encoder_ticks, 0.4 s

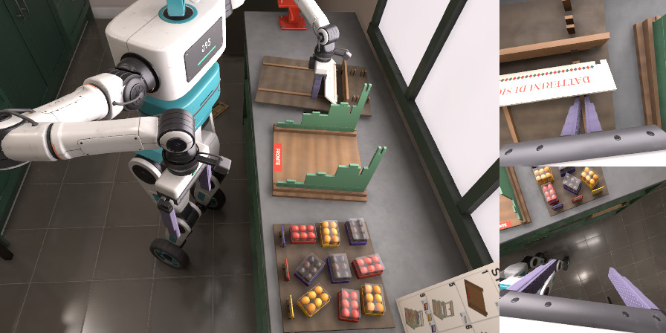R joints 8 109 8 121 -65 93 -148, 320 -390 1094, 0 0 -100, 0 -100 0, 128. L joints 100 76 -123 106 -92 65 -134, 393 404 853, 1 -6 -100, 30 -95 6, 11. Torso joints 399. Base. Camera 606 -736 1816, -24 57 -79, 90 43 4
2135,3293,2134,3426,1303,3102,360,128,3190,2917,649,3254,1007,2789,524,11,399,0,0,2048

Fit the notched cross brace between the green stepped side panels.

2137,3292,2132,3427,1302,3103,360,128,3180,2900,648,3229,996,2789,532,0,399,0,0,2048
